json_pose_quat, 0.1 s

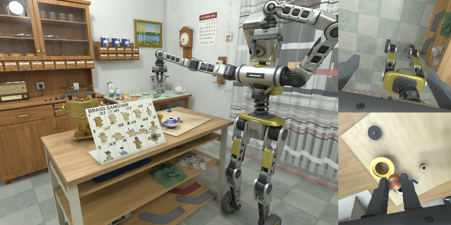R 387 -632 336, 0 0 -100, -99 13 0, 21. L 307 148 528, 0 0 -100, 0 -100 0, 110. Base. Camera 1312 658 524, -60 -76 -27, -78 62 -1
{"right": {"position": [0.387, -0.632, 0.336], "rotation": [0.002, -0.661, 0.751, 0.000], "gripper": 0.021}, "left": {"position": [0.307, 0.148, 0.528], "rotation": [0.000, -1.000, 0.000, 0.000], "gripper": 0.110}, "base": [0.000, 0.000, 0.000]}

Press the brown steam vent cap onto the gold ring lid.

{"right": {"gripper": 0.000}, "base": [0.061, 0.000, 0.000]}
